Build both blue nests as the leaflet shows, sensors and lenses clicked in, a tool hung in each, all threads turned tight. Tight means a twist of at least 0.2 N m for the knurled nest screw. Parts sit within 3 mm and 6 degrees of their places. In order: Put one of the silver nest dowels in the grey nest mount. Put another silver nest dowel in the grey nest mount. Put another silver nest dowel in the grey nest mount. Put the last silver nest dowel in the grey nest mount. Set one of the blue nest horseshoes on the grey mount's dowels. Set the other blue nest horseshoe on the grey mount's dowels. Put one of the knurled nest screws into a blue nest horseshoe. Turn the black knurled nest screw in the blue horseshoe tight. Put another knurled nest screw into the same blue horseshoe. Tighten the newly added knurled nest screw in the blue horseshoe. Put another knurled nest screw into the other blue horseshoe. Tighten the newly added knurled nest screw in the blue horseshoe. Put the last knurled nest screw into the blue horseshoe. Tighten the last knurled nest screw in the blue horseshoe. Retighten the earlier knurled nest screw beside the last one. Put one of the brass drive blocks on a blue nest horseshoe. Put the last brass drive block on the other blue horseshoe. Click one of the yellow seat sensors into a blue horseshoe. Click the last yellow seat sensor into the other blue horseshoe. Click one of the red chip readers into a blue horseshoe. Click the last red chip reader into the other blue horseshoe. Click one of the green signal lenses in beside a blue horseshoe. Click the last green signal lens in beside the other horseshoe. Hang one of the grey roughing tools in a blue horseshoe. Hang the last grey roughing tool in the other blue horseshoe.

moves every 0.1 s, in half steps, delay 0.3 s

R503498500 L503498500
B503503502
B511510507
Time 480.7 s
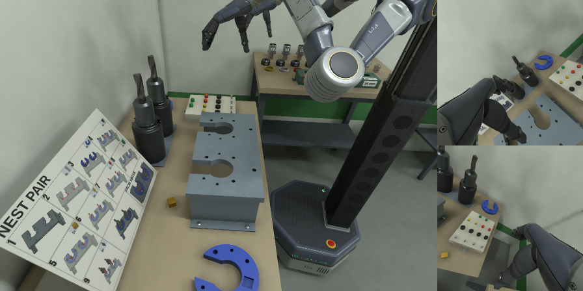C539 R543573534500600500403500523096t515488623i521606624m504606625r487607622l472604602e617563573 L507557438500600500597500478096t515512623i521394624m504394625r487393622l472396602e561550373

B521519513
R491502492 B529527519
B536534524
B541539528
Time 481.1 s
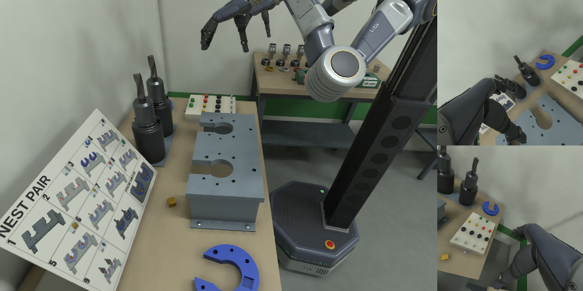C539 R538572530499600499402500521096t515488623i521606624m504606625r487607622l472604602e609563570 L504556433499600499598500480096t515512623i521394624m504394625r487393622l472396602e557550368

B543541529
B542540528
B539537525
B533532522
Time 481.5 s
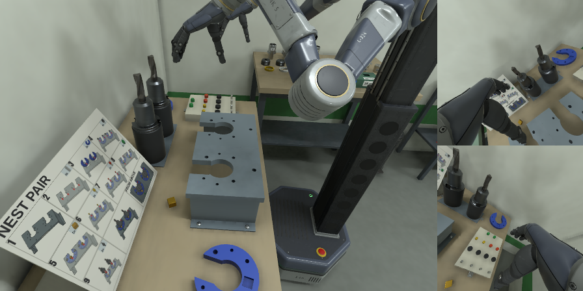C539 R510573506500600500401500512096t515488623i521606624m504606625r487607622l472604602e580563554 L484558407501600500599500488096t515512623i521394624m504394625r487393622l472396602e545550349

B526524517
B517515511
hold
hold
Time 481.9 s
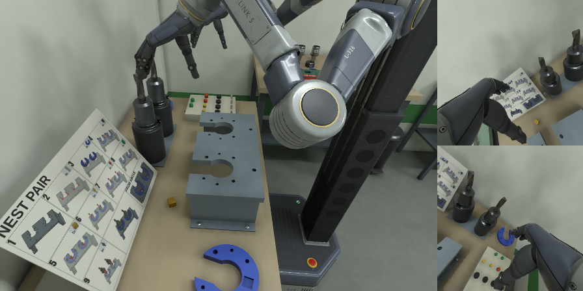C539 R491573487500600500400500506096t515488623i521606624m504606625r487607622l472604602e560563541 L472558387500600500600500494096t515512623i521394624m504394625r487393622l472396602e537550334

hold
hold
hold
hold
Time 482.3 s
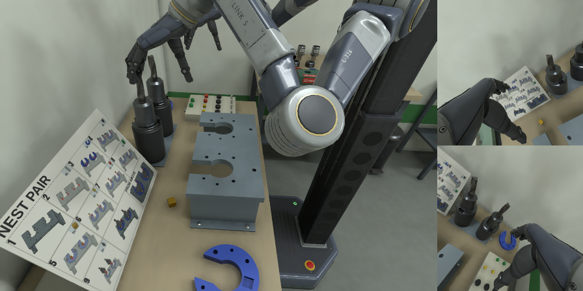C539 R489572485500600500400500505096t515488623i521606624m504606625r487607622l472604602e554564537 L471557384500600500600500495096t515512623i521394624m504394625r487393622l472396602e534550329

hold
hold
hold
hold
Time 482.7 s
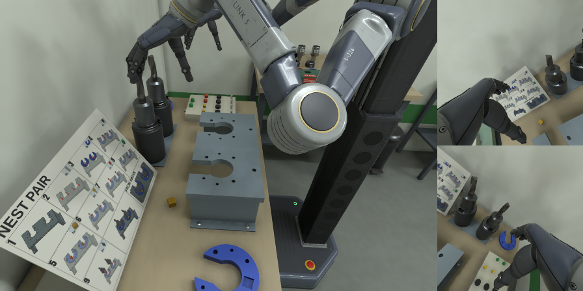C539 R487573484500600500400500505096t515488623i521606624m504606625r487607622l472604602e554563536 L469558383500600500600500495096t515512623i521394624m504394625r487393622l472396602e534550329

hold
R500508500e499508499 L500508500e499508501
R500522497e499522499 L500522500e499522501
R501534499e499534499 L501534499e499534501
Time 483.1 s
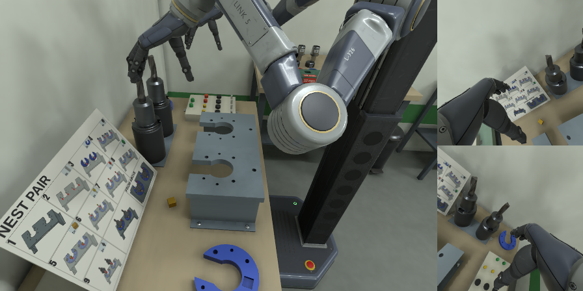C539 R488573484500600500400500505096t515488623i521606624m504606625r487607622l472604602e554563537 L470557384500600500600500495096t515512623i521394624m504394625r487393622l472396602e534550329

R503544500e503542500 L503544500e501544501
R504548501e504546499 L503548500e503546500
R504546501e501544499 L503544500e501544501
R503542500e500542500 L503542500e499544501
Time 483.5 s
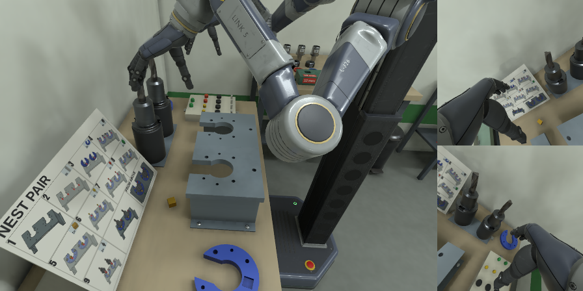C539 R488580484500600500400500505096t515488623i521606624m504606625r487607622l472604602e554570536 L470565384500600500600500495096t515512623i521394624m504394625r487393622l472396602e535557329

R501538499e497540500 L503540500e499540501
R500538500e499540499 L503538500e499538501
R501538501e499538499 L503536500e499538501
R503538500e497538500 L503536500e499538501
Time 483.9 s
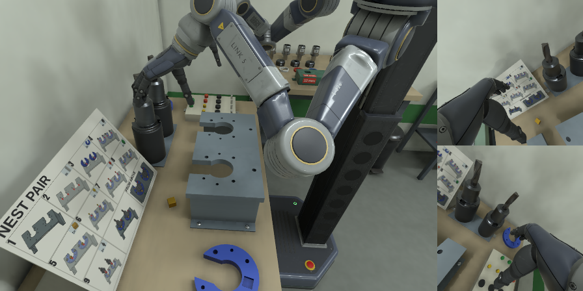C539 R488590484500600500400500505096t515488623i521606624m504606625r487607622l472604602e555580536 L470575384500600500600500495096t515512623i521394624m504394625r487393622l472396602e535567329

R503536500e497538500 L503536500e497538500
R503528500e493534502 L503530500e494534500
R503516500e490522502 L503516500e493520502
hold
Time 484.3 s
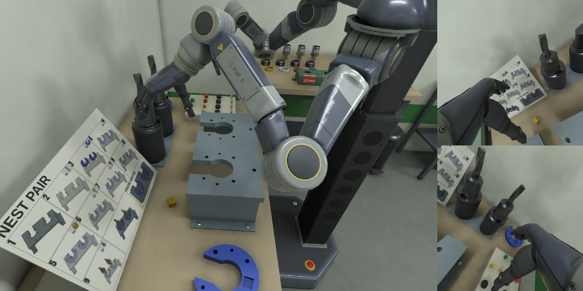C539 R488599484500600500400500505096t515488623i521606624m504606625r487607622l472604602e555589536 L470584384500600500600500495096t515512623i521394624m504394625r487393622l472396602e535576329

hold
hold
hold
hold
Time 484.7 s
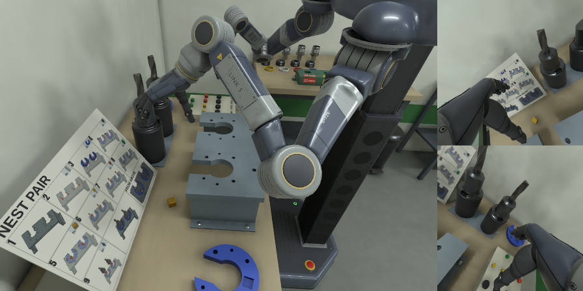C539 R488601484500600500400500505096t515488623i521606624m504606625r487607622l472604602e554592536 L470585384500600500600500495096t515512623i521394624m504394625r487393622l472396602e534578329

Rm500499500
Ri498500500m500485500r500492501l500499501
Ri496500500m500453485r500462496l502480507
Ri495500500m501445465r502437471l505448498
Rm502457453r502446450l507437471
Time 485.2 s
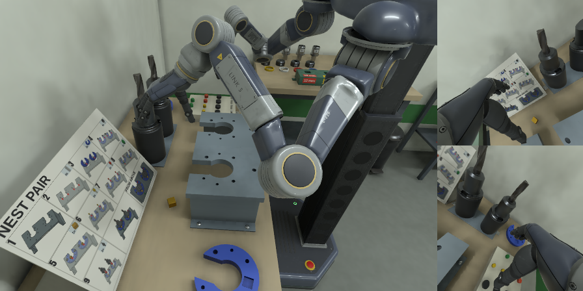C539 R488601484500600500400500505096t515488623i521606624m504603625r487605622l472604602e554592536 L470586384500600500600500495096t515512623i521394624m504394625r487393622l472396602e534578329

Ri498500500m502482464r502473451l505458452
Rr501495472
Rm501499494l500500482
hold
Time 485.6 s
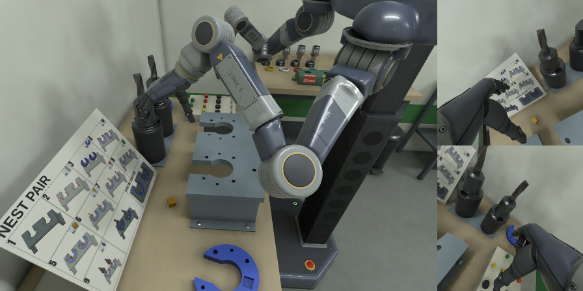C539 R488601484500600500400500505073t515488623i516604624m505546585r489541584l478543589e554592536 L470586384500600500600500495096t515512623i521394624m504394625r487393622l472396602e534578329

R503492500t500508501i500492501r500500499l501500498 L501492499
R503482500t500512501i500489501 L503480500
R513472504500496500500t500513501i500488501 L508470489500508500500
R531464511500488500500t500513500i500487500 L519464469500520500500
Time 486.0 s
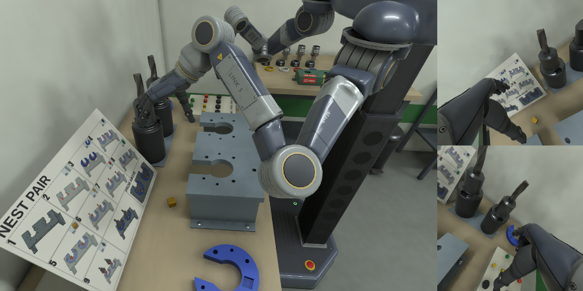C539 R488601484500600500400500505070t515489623i516603624m506544574r490540567l478538561e553592536 L470585383500600500600500495096t515512623i521394624m504394625r487393622l472396602e534578329

R557468519500480500500t500513500i500486500 L534470444500530500500
R580484527500476500500t500513500i500487500 L547484423500536500500
R588510530500470500500t500513500i500487500e602534512 L554496413500538500500
R584536528500462500500t500511500i500489500 L554500410500538500500
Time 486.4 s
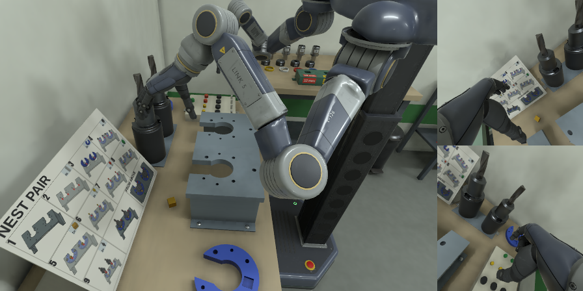C539 R494594487500600500400500496043t515507624i516586625m507544574r490540566l479539560e556590539 L473579377500600500598500482096t515512623i521394624m504394625r487393622l472396602e538576325

R568562524500462497500t500509500i500495500 L552500411500538500500
R546582516500466497500t500501500i500497500 L551500410500538500500e565506476
R528592511500470500500t500502500i499499500 L551502410499534499500e570486468
R517594505500474500500t500504499i500493499m500500499r500500499l500501499e589538425 L551502410499530499500e572474466
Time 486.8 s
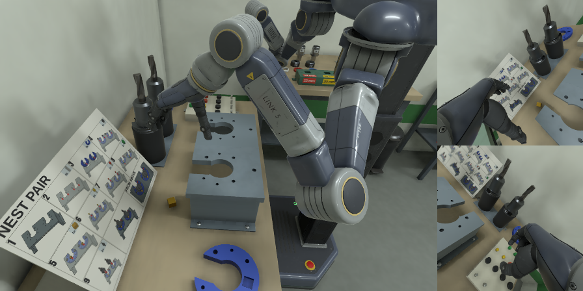C539 R512601493500600500404500471023t515520624i516572625m507544574r490540566l479539560e582601537 L485578357499600500589500454096t515512623i521394624m504394625r487393622l472396602e555582319

R509580503501480501500t500502500i500499500m499500500e569492486 L545502421500526500500e562476476
R504560504501486501500t500506499i500494499m500500499e552442558 L534504444500520500500e539484485
R506548506500490500500t500499500i500503500m500500501e534434572 L525506463499516499500e528484488
R503542506500492500500e521448548 L521504467499516499500e527480487
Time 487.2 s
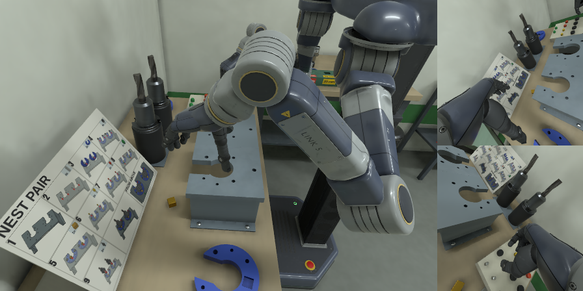C539 R516621494500600500412500453018t515524624i515568625m506544574r490540566l479539559e602608525 L496579338499600500575501434096t515512623i521394624m504394625r487393622l472396602e570579313

R503540503500492500500m500500501e512464531 L522504466500516500500e521486493
R504550499500488500500e508464530 L532514450500524500500e521490493
R503566500499484501500e498460537 L541528431500538500500e527480490
R501560501499488501500e493466530 L537536439500544500500e522470488
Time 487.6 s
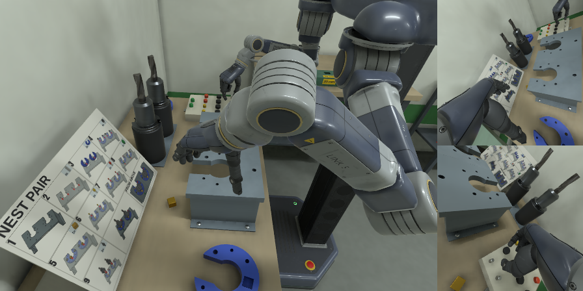C539 R516631494500600500416500446019t515523624i516571625m506544575r490540566l479540559e608596537 L501580330500600500566500425096t515512623i521394624m504394625r487393622l472396602e576575311

R501540501e495480517 L526540459500544500500e514468488
R501520501e496492507 L514536477500536500500e506472491
L507524490500522500500e500484494
L504512499497512500500e499494499
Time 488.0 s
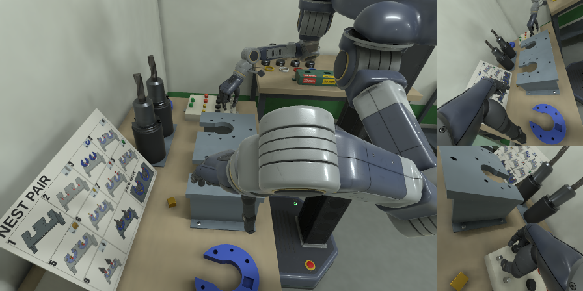C539 R516643494500600500420500439020t515523624i516571625m506544575r490540566l479540559e607590543 L508588317500600501540501408096t515512623i521394624m504394625r487393622l472396602e581570309

Le500498500
L503500503500500500500
L501498501
hold
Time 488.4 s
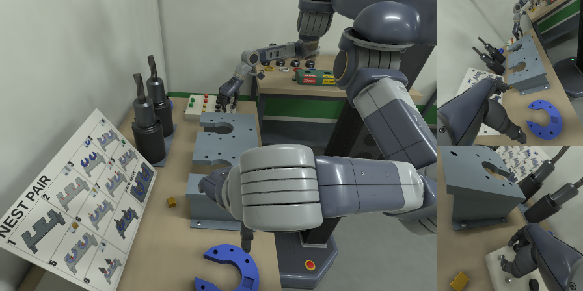C539 R516644494500600500420500440020t515523624i516571625m506544575r490540566l479540559e607589543 L509591316500600500529500404096t515512623i521394624m504394625r487393622l472396602e581568308

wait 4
L504498501
R503500503
hold
hold
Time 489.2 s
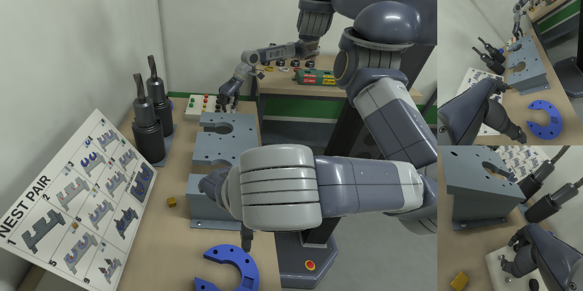C539 R516644494500600500420500440020t515523624i516571625m506544575r490540566l479540559e607589543 L509591316500600500530500405096t515512623i521394624m504394625r487393622l472396602e581568308

R507508501t500501500e500494503
R511516503t500504500i500497500e503486508
R513518504e504484510
R513516504t500504500e503486508
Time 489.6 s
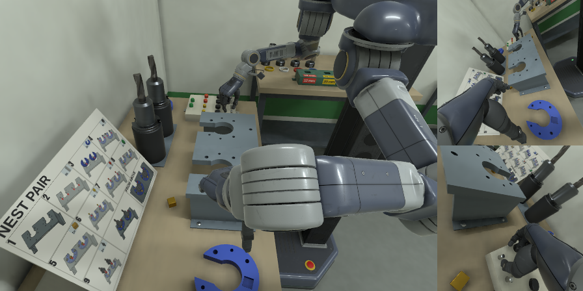C539 R517645494500600500420500439020t515523624i516571625m506544575r490540566l479540559e607589543 L509591316500600500530500405096t515512623i521394624m504394625r487393622l472396602e581568308

R509510503t500503500i500497500e500490506
Rt500503500e499496501
Rt500503500i500497500
Rt500503500i500497500
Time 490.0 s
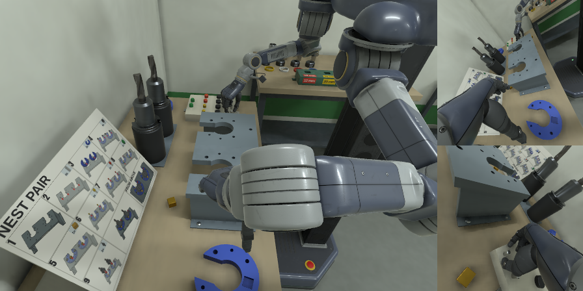C539 R519648495500600500420500440014t515528624i516568625m506544574r490540566l479540559e608586545 L509591316500600500530500405096t515512623i521394624m504394625r487393622l472396602e581568308

Rt500503500
Rt500503500i500497500
Ri500497500
Rt500503500i500497500
Ri500497500
Rt500503500i500497500
Rt499503500i500497500
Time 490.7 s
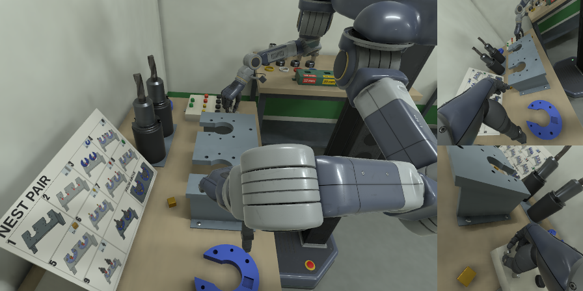C539 R519648495500600500420500440006t516533624i516563625m506544574r490540566l479540559e608586545 L509591316500600500530500405096t515512623i521394624m504394625r487393622l472396602e581568308

Rt499503500i500496500
Rt499503500
Rt501500500i500499500
R501498501t501504498i501496498m500500498r500501499
